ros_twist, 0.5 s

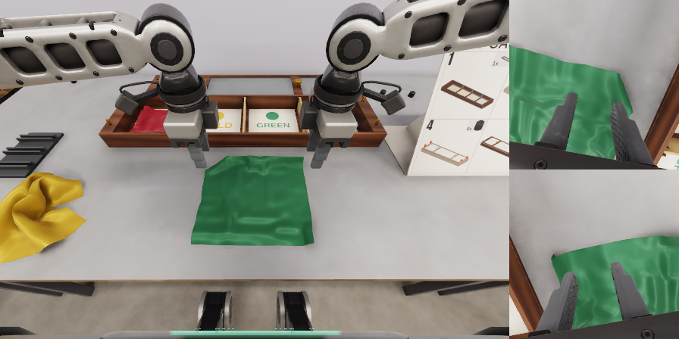R 391 -123 104, -1 0 -100, -100 -1 1, 36. L 392 108 103, -1 0 -100, 100 0 -1, 36. Base. Head 0 52. Camera 115 0 408, 61 0 -79, 0 -100 0

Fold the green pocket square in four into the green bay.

right_twist: {linear: {x: -0.023, y: 0.000, z: 0.002}, angular: {x: 0.00, y: -0.03, z: 0.00}}
right_gripper: {position: 0.036}
left_twist: {linear: {x: -0.023, y: 0.010, z: 0.004}, angular: {x: 0.00, y: -0.02, z: 0.00}}
left_gripper: {position: 0.036}
cmd_vel: {linear: {x: 0.000, y: 0.000}, angular: {z: 0.000}}
head: {pan: 0.00, tilt: 0.00}
